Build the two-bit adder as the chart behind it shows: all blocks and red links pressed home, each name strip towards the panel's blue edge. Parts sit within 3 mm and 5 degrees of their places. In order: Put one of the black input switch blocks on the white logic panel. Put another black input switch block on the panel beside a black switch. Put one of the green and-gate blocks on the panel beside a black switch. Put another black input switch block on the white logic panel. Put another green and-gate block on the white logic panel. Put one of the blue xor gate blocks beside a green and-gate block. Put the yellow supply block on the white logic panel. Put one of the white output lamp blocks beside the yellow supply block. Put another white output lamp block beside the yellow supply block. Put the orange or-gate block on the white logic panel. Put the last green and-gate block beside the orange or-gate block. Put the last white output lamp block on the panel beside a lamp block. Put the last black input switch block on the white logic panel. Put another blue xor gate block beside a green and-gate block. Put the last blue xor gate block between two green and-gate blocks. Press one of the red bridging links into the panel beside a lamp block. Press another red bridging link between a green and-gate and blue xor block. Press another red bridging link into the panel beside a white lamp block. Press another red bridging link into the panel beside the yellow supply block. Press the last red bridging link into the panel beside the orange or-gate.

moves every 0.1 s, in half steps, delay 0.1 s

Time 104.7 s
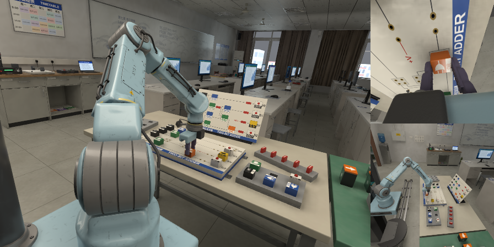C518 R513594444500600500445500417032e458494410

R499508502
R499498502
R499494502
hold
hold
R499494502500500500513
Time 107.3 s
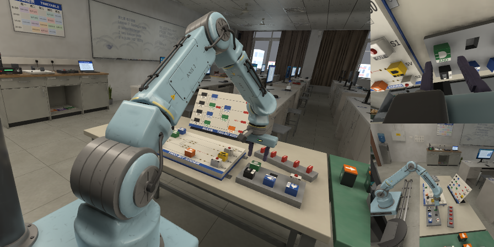C518 R570587427500600500581500442046e513485395

R500500500500500500500
hold
hold
R500518500
R501534498
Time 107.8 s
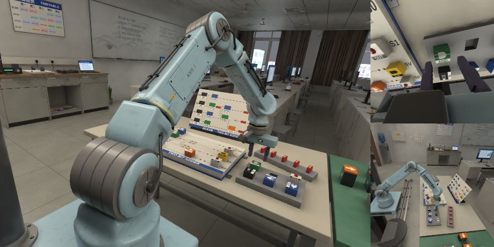C518 R570588426500600500581500442046e514486395

R501538496
R501532496500500500460
R503518497500500500460
R505506497500500500460
R503500499500500500461
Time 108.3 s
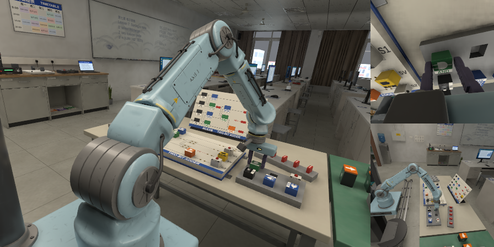C518 R570595426499600500581500442033e517490397

hold
hold
hold
hold
R500476500
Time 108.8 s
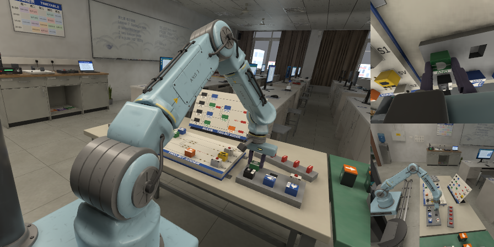C518 R570595426499600500581500442032e517490397

R496450501
R475434513
R450434530e442462496
R427450543e433472505
R414472552500498500500
